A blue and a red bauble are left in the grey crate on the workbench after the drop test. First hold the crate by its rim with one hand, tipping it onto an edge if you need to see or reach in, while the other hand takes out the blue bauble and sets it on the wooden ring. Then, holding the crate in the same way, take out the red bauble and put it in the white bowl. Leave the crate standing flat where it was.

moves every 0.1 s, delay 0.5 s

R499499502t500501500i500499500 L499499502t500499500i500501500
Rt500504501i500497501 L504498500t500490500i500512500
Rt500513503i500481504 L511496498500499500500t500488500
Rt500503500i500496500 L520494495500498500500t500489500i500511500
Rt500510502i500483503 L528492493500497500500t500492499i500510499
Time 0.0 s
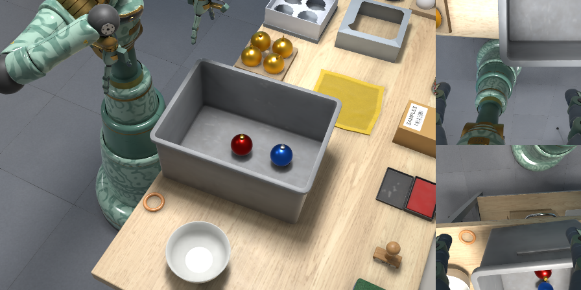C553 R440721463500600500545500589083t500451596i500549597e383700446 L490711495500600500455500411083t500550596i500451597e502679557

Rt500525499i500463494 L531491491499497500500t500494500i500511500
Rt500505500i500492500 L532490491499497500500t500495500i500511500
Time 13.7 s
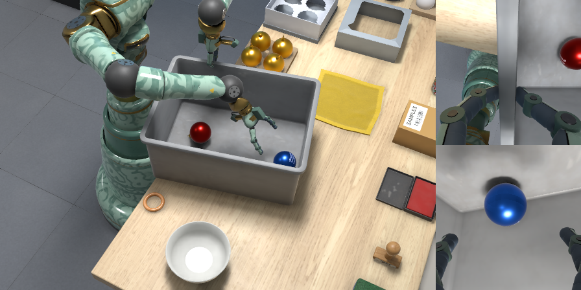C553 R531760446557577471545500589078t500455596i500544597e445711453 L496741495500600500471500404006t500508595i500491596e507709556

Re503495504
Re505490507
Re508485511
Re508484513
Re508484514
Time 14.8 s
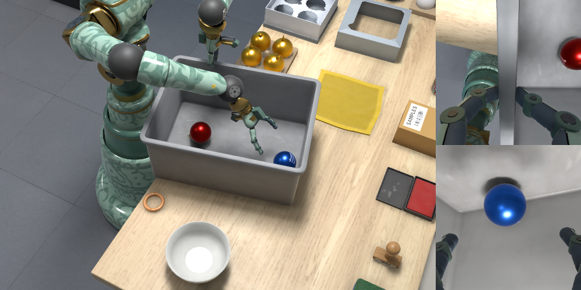C553 R531760446557577471545500589078t500455596i500544597e448702458 L496741495500600500471500404006t500508595i500491596e507709556

R501502500t500503501i500497501
R506509497t500508501i500490502
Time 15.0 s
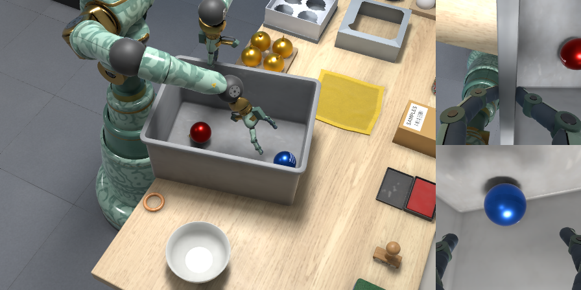C553 R531760446557577471545500589078t500455596i500544597e448700460 L496741495500600500471500404006t500508595i500491596e507709556

R512516494499499499500t500502500i500498500e513526497
R516521492t500505501i500492501e514537495
R517524490t500498500i500501500e514540498
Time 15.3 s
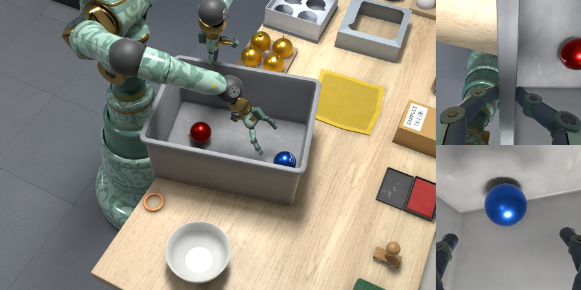C553 R531760446557577471545500589078t500455596i500544597e448701460 L496741495500600500471500404006t500508595i500491596e507709556

R516523491t500504501i500493501e515537503
R514519493t500499499i500502499e516533506
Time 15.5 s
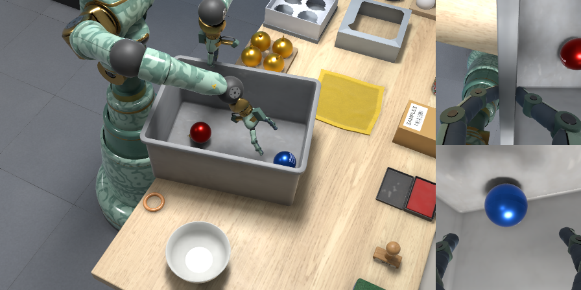C553 R532761446557577471545500589076t500457597i500543597e449701460 L496741495500600500471500404006t500508595i500491596e507709556

R511516495t500504500i500494500e513531507
R507511497t500499499i500504499e509524506
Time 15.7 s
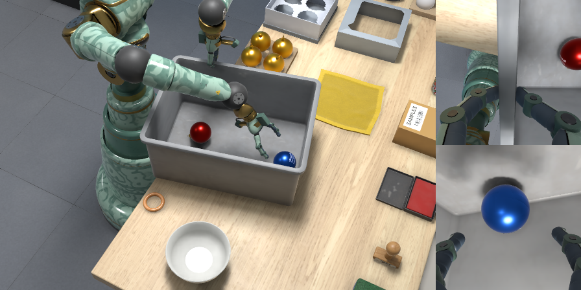C553 R535765444558576471545500590068t500460597i500539598e451705459 L496741495500600500471500404006t500508595i500491596e507709556

Rt500506500i500495500
R499500502t500499499i500503498
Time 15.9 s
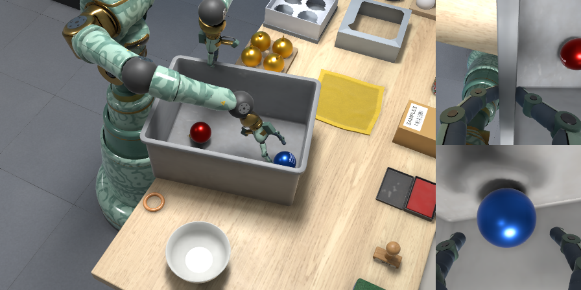C553 R539770441558576471545500589066t500460597i500538598e454713459 L496741495500600500471500404006t500508595i500491596e507709556

Ri500502499
Rt500503499i500498499
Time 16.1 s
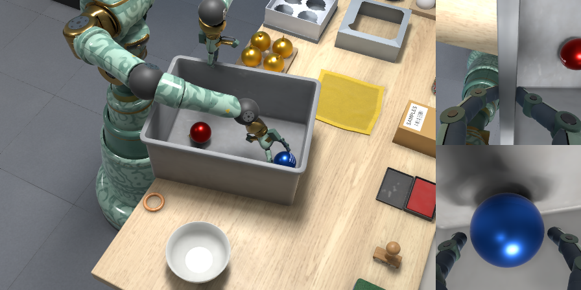C553 R542775440558576471545500590064t500462597i500536598e456720460 L496741495500600500471500404006t500508595i500491596e507709556

Rt500505500
hold
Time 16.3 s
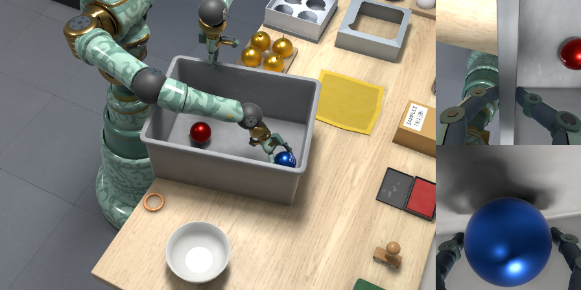C553 R544777439558577471545500590063t500462597i500536598e458725460 L496741495500600500471500404006t500508595i500491596e507709556

Rt500502500i500500499
Rt500503500i500493500
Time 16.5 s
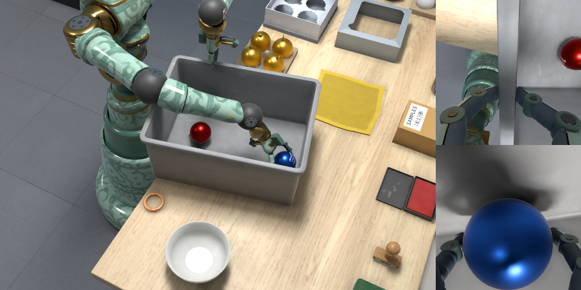C553 R544777439558576471545500590060t500464597i500535597e458725461 L496741495500600500471500404006t500508595i500491596e507709556

Rt500508500i500485500
Rt500511500i500480499
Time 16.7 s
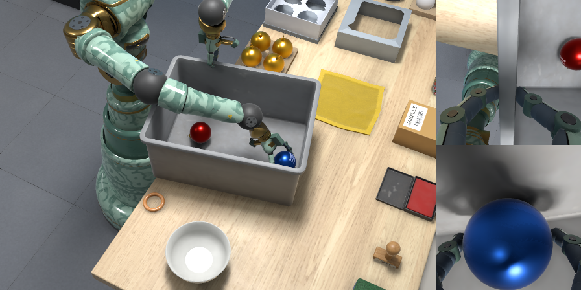C553 R544777439558576471545500590060t500465596i500535597e458725461 L496741495500600500471500404006t500508595i500491596e507709556

hold
Rt500514499i500482498
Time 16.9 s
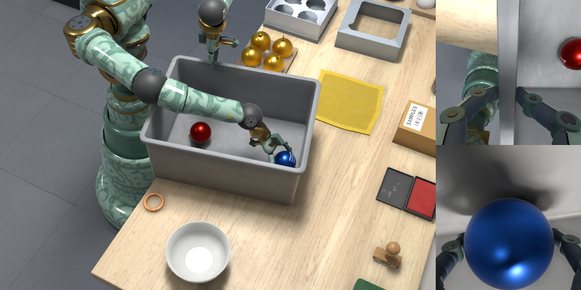C553 R544777439558576471545500590057t500466596i500534597e458725461 L496741495500600500471500404006t500508595i500491596e507709556

hold
hold
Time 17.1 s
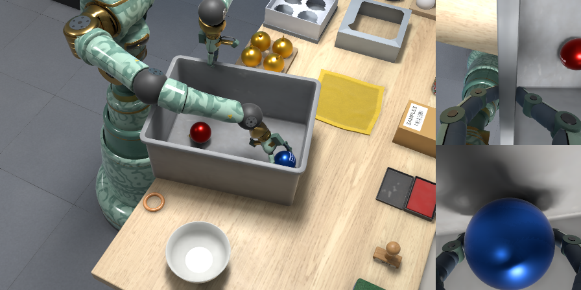C553 R544777439558576471545500590056t500467596i500534596e458725461 L496741495500600500471500404006t500508595i500491596e507709556

R496488502499500498500
R493475503498500496500
R490461503496500494500
R488451503495500492500e480478487
R487446504495500490500e477477488
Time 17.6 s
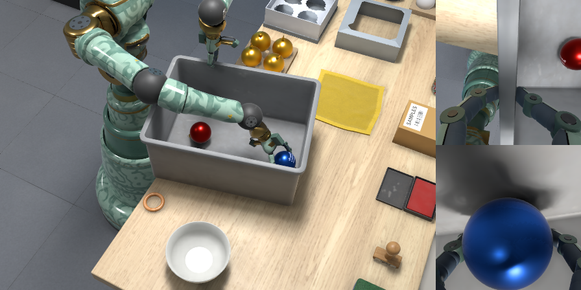C553 R544777439558576471545500590054t500467596i500532597e458725461 L496741495500600500471500404006t500508595i500491596e507709556

R487444504495500490500
R485444505495501491500
